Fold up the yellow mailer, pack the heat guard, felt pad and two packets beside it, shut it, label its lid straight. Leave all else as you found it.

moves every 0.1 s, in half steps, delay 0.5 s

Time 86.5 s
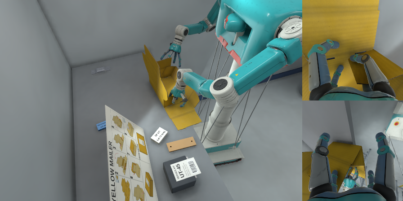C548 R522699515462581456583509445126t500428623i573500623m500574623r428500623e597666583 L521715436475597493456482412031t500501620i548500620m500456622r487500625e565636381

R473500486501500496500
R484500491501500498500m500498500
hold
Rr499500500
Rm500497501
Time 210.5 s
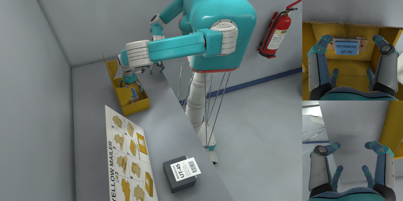C548 R493695493484598508411483543079t500454623i546500623m500546623r454500623e500649561 L457694447500600500594500467119t500566623i566500623m500434623r434500623e484597395

R504498495 L498496529500508500500 B496524522
L496498530500508500500 B496525522
R503496497 L496498530500508500500 B496526522
L496498530500508500500e495506532 B496527520
L498498530500510500500 B496528519
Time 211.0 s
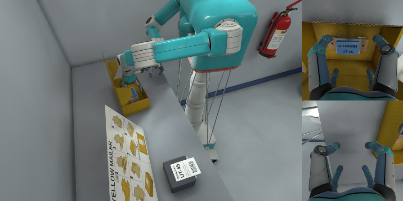C548 R491694486484598507408483534079t500454623i546500623m500546623r454500623e492649554 L457694448500600500594500467119t500566623i566500623m500434623r434500623e489599397

R504498499 L498496529500508500500 B496529519
R503498497500502500500 L497494524499506502500 B497530519
R503498497 L498496522499506502500 B497530519
L496498522500508500500 B497531513
R503498503 L497498526500508500500 B497532514
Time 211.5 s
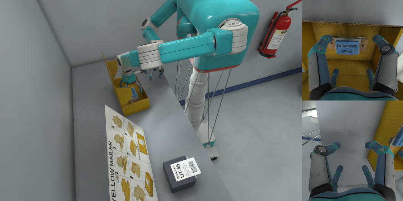C548 R490694480484598505405483527079t500454623i546500623m500546623r454500623e486649548 L457694448500600500594500467119t500566623i566500623m500434623r434500623e494601399

R504498501 L500496523500506500500 B498532515
R504496499 L501496517500504500500 B498533514
R502496499500502500500 L498498514500504500500 B498534509
L499498518500506500500 B498534510
R503498503500502500500 L500498515 B499534510
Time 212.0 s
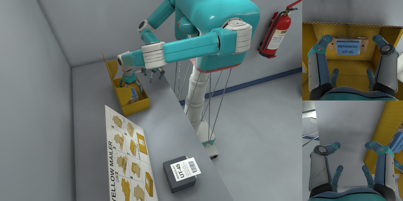C548 R490695475483599505404483522079t500454623i546500623m500546623r454500623e481650543 L457694448500600500594500466119t500566623i566500623m500434623r434500623e498603401

L501498511502504501500 B499535508
R502498501 L500498508 B500535503
R501498504500502500500 L499496510499502502500 B500536502
R500498506 L499496510498502501500
R502496507500502500500 L501496511500504500500
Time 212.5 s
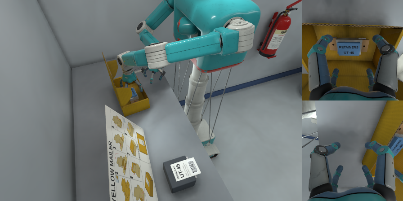C548 R490694473483599504403483519079t500454623i546500623m500546623r454500623e479650540 L457694450500600500594500465119t500566623i566500623m500434623r434500623e500605404

hold
hold
hold
hold
hold
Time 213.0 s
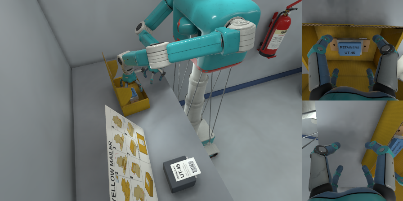C548 R490695472484599504403483518079t500454623i546500623m500546623r454500623e478650539 L457694450500600500593500464119t500566623i566500623m500434623r434500623e502605405

hold
hold
hold
B500500500
R502496501 L502496501
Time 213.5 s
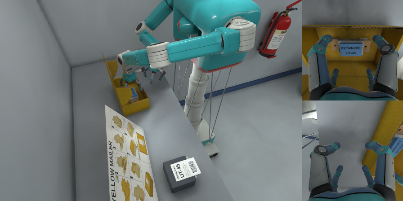C548 R490694473484599504403483519079t500454623i546500623m500546623r454500623e478650539 L457694451500600500593500463119t500566623i566500623m500434623r434500623e502606405

Re497510497 Le499504496
R502496501e495516496 Le498506493
Re493522494 Le498508491
Re492522491 L499494498e498506491
Re492526491 L502496499e499510489
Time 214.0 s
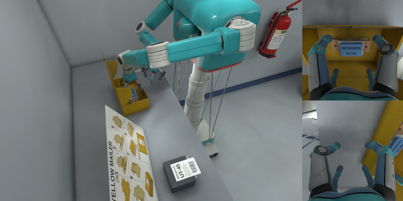C548 R490694473484599504403483519079t500454623i546500623m500546623r454500623e478650539 L457694451500600500593500463119t500566623i566500623m500434623r434500623e502606405

Re492528491 Le498512491
Re491528489 Le500512492
Re489526488 Le500514492
Re480516488 Le500514492
Re476506489 Le500514494
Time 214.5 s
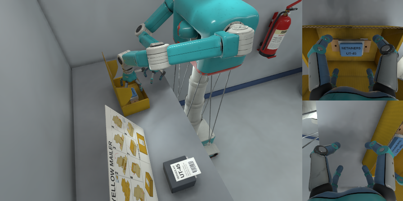C548 R490694473484599504403483519079t500454623i546500623m500546623r454500623e477654538 L457694451500600500593500463119t500566623i566500623m500434623r434500623e501607404

Re478500490 Le502514494
R502498501e481500493 Le501512496
Re485502494 L502498501e501510498
L502500501e501510498
R502498501
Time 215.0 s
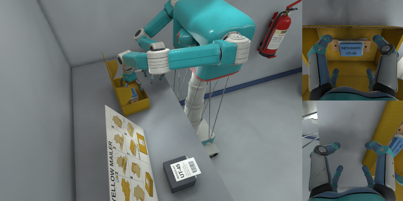C548 R490694473484599504403483519079t500454623i546500623m500546623r454500623e473661535 L457694451500600500593500463119t500566623i566500623m500434623r434500623e501610401

hold
hold
hold
hold
Re489486501 L501498502
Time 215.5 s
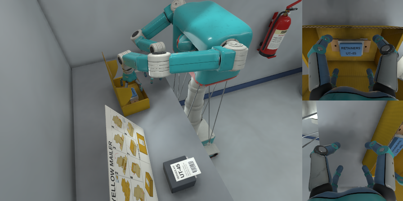C548 R490694473483599504403483519079t500454623i546500623m500546623r454500623e469661533 L457694451500600500593500463119t500566623i566500623m500434623r434500623e501613400

Re473454501
Re463426498
R502496501e462412493
R504496501e468408489
Re475408487
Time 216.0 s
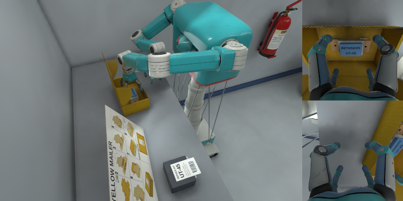C548 R490694473483599504403483519079t500454623i546500623m500546623r454500623e469661533 L457694451500600500593500463119t500566623i566500623m500434623r434500623e501613400

Re482406482
R502498499e487406480
Re495404474
Re504408472 Le500500500
Re508410471
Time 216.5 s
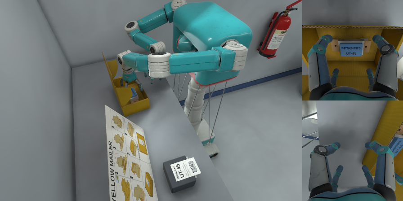C548 R490694473483598504403482519079t500454623i546500623m500546623r454500623e461643531 L457694451500600500593500463119t500566623i566500623m500434623r434500623e501614400

R504498501e516412465
Re527412458
Re533418455
Re537422458
Re544426454 L502496501
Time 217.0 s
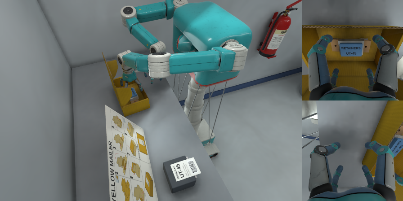C548 R490694473483598504403483519079t500454623i546500623m500546623r454500623e458617525 L457694451500600500593500463119t500566623i566500623m500434623r434500623e501614400

R504498499e552430450
Re550442456
hold
hold
hold
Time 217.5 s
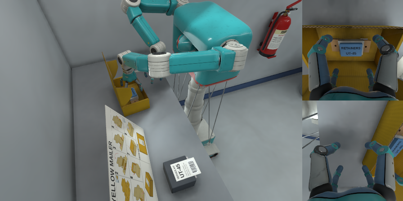C548 R490694473483599504403483519079t500454623i546500623m500546623r454500623e466594514 L457694451500600500593500463119t500566623i566500623m500434623r434500623e501613400

hold
R497496503500496500500 L502500499
R476492520501474498500 L505510489
R452488536499452496500e480482557 L508524479
R439486545499440496500 L508530473
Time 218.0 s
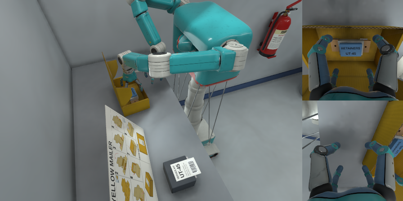C548 R491694473483599504403483519079t500454623i546500623m500546623r454500623e475583506 L457694451500600500593500463119t500566623i566500623m500434623r434500623e501613400

R437486545499438498500 L508530473500502500500
R439486545499440496500 L507532483
R439486545501440496500e480496586 L504534495
R433486545501438498500e472518606 L502534501
R430488549501438496500e474530613 L501534502
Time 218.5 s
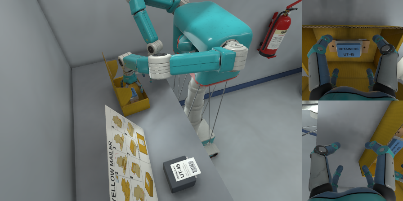C548 R485693477485599502401485501079t500454623i546500623m500546623r454500623e472581512 L458696449500600500593500463119t500566623i566500623m500434623r434500623e502615398

R425492553501438496500 L501534502
R420494554501438496500 L502532501
R418494554501438498500 L502532499
R416494553499438498500 L502528501
R410498545495442495500 L502518501
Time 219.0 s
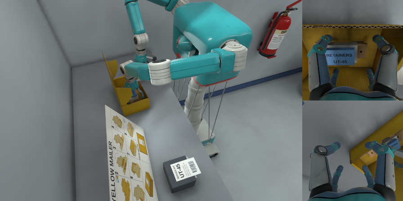C548 R468690489491599495415489448079t500454623i546500623m500546623r454500623e466580536 L459706445500600500592500462119t500566623i566500623m500434623r434500623e502620396

R409500526491450493500 L502506501
R415502492483464493500e484554504
R428502467477480492500e481556486
R455502468483492493500e486540484 L502498501
R480500484490496497500
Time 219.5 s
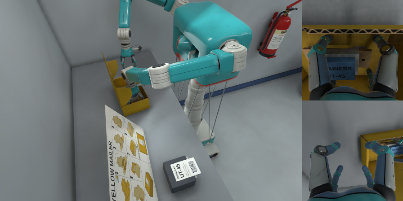C548 R447689503500600492456493411079t500454623i546500623m500546623r454500623e464589560 L459715445500600500593500462119t500566623i566500623m500434623r434500623e502627398

hold
L502496501
hold
hold
L502498501
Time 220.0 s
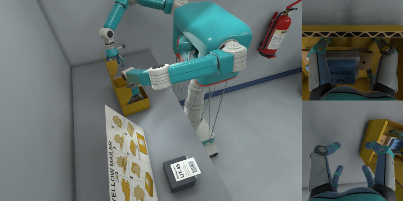C548 R427691501512597480480482404079t500454623i546500623m500546623r454500623e460603562 L458717445500600500593500462119t500566623i566500623m500434623r434500623e502628398

L502502501
L502508501
L502512501
L502514499
L502514499
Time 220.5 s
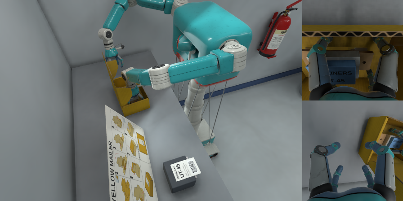C548 R427691500512597478481481404079t500454623i546500623m500546623r454500623e460604562 L458717445500600500593500462119t500566623i566500623m500434623r434500623e502628398

hold
hold
R508502494496504499500 L502516499r501500500
R520504489492506498500 L502518499
R537494486495508503500 L502520499
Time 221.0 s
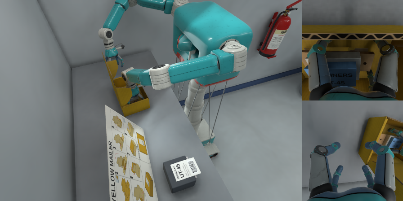C548 R427690501512597478481481404079t500454623i546500623m500546623r454500623e460604562 L458717445500600500593500462119t500566623i566500623m500434623r433500623e502629399

R547480482502510509500
R550474471501512517500 Lt500499501r502500501
R543476460500512523500
R531478451499508525500e508442450
R516482442499504525500e507448431 Li499500501
R501488438499502525500
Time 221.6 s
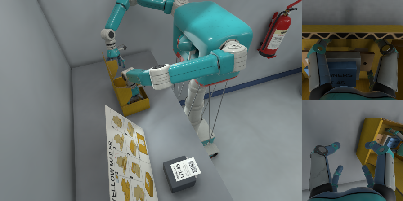C548 R431691499510596475478477405079t500454623i546500623m500546623r454500623e460603564 L458717445500600500593500462119t500567623i566500623m500434623r433500623e502629399

R486494438502504521500 Lt500498501r503500501
R471496442506504514500
R465498448508502509500m500502500
R474500468
R487500488 Lm500499500
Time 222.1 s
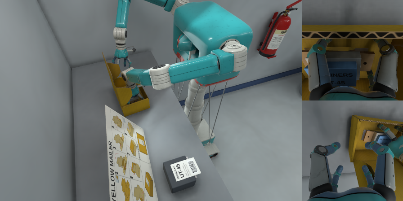C548 R440685487488596475475472407079t500454623i546500623m500546623r454500623e463588554 L458717445500600500593500462119t500567623i567500623m500434623r433500623e502629399

R493498496 Lr503500502
R495498496m500502500 Lt500497501r504500502
R493498496
R497498503
R521500535495500495500 Li498500500
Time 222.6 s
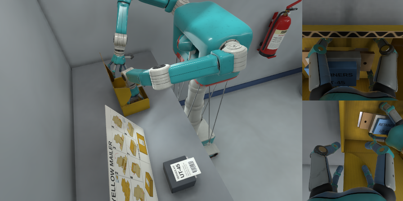C548 R434684474476595479477473406078t500454623i546500623m500545623r454500623e462587538 L458717445500600500593500462119t500567623i566500623m500434623r433500623e502629399

R542502570492498485500m500502500e506486574
R528508593495496474500m500502500
R503512599500496465500 Li498500501m500501500
R492514593506508464500m500499500 Lt500496501
R493510581511518470500 Lr505500501
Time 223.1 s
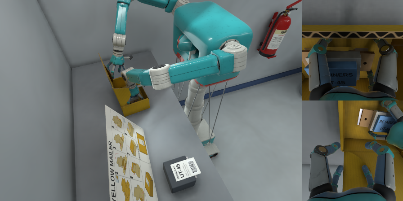C548 R433684473476595479477473406079t500454623i546500623m500546623r454500623e462588538 L458717445500600500593500462120t500567623i567500623m500433623r433500623e502629399

R496506551510514480500e504508524
R497502524505508491500
hold
Li497500501
hold
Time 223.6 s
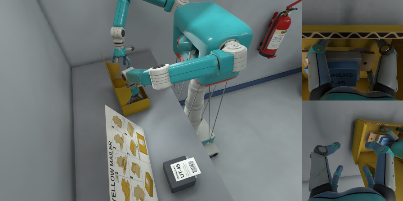C548 R439687496499597477470477407081t500454623i546500623m500548623r454500623e463592562 L458717445500600499593500462120t500567623i567500623m500433623r433500623e502629399

Lt500495500r506500501
Lm500501501
Lt500495501
Lr506500502
R496500499 Li497500502
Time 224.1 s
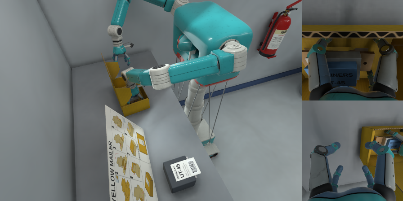C548 R439688503506598481461484409079t500454623i546500623m500547623r454500623e463593565 L458717445500600500593500462120t500567623i567500623m500434623r433500623e502629399

hold
Lt500495502i496500502
Lr507500502
Li496500501
R500496500 L504508499t500490501i492500500m500508500r512500501
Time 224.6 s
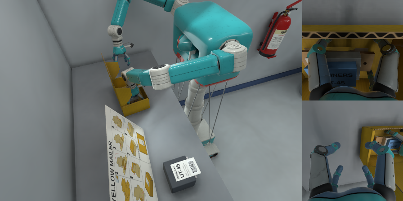C548 R439688503506598481462484409079t500454623i546500623m500547623r454500623e463593565 L458717445500600500593500462120t500567622i567500623m500434623r433500622e502629399

R500494500 L504488499t500487500i489500500m500511500r514500501
R500492500 L502454499i489500500m500512500
L500414500t500494500i489500500m500511500r512500500e499438483
R497500497 L503392505499502502500t500497500i489500500m500511500r511500500
R484512491498498499500 L506388510499508504500t500497500i489500500m500512500r511500500
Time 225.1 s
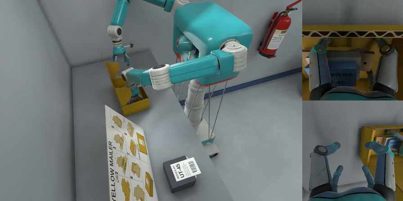C548 R438688503506598481462484409079t500454623i546500623m500547623r454500623e463593565 L458717445500600500593500462120t500567623i567500624m500434623r433500623e502629399

R473522486498496499500 L506392516498518506500t500495500i489500500m500512500r511500500
R469524485498496501500 L507394527497530510500t500492500i489500500m500512500r512500500
R471522485498496501500 L509394534499536512500t500491500i489500500m500510500r505500500e509430505
R473520486498494501500 L510396536499538512500t500491500i495500500m500505500r506500500
R471520485495492503500 L509396534498540514500t500489500i495500500m500504500
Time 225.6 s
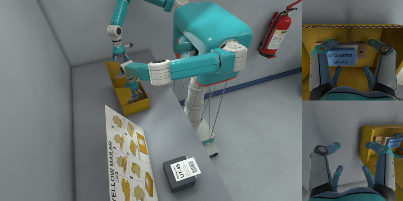C548 R438687503506598481462484409079t500454623i546500623m500547623r454500623e463593565 L459702445499600500592501462090t500553623i551500624m500449623r451500623e502618396

R469522483495490503500 L506396531498542514500t500493499i487500497m500512497r513500497
R471524485493484504500 L498398516498548516500t500479493i467500486m500532486r532500486
R473522486488478505500 L485404496496554520500t500495499i494500499m500505499r505500499e521456479
R471520485486474504500 L476412481496558522500t500502501i511500503m500489503r489500503e523464469
R469520483484470506500 L473414478496560520500t500508503m500482506e522474465
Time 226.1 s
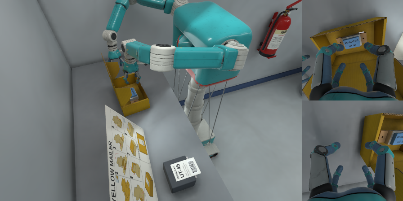C548 R430694499507598479465483408079t500454623i546500623m500547623r454500623e460602560 L460674452490600500578508438064t500542623i536500624m500465623r464500624e504600395

R471522485481466507500 L474420476496560520500e521484462
R471522485479460509500 L473424478498560522500
R473522486479458509500 L476442483498560522500
R473520486481460507500 L481468493496560522500
R479516488484468506500 L474488495496558520500
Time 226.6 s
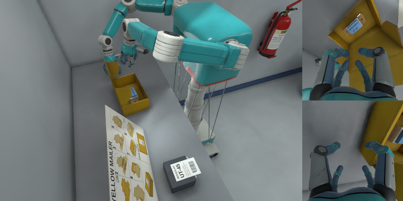C548 R421700494509596472482474405079t500454623i546500623m500547623r454500623e457613557 L457648454475597506540516410038t500529622i522500621m500478620r478500621e510587391

R490508493491482504500 L459498490497554518500
L439500481498538514500e487530502
R502498501499498502500 L425498472498518508500e481522522
L432496475
L463496485
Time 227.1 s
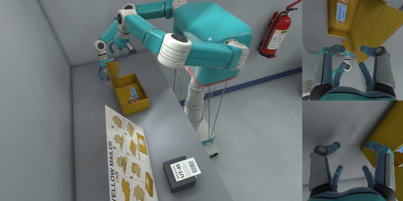C548 R413707490516590459517457411079t500454623i546500623m500547623r454500623e457629552 L450632450464591521482515403053t500533623i533500623m500467623r467500623e513587382

L487496494
hold
R502496501
hold
hold
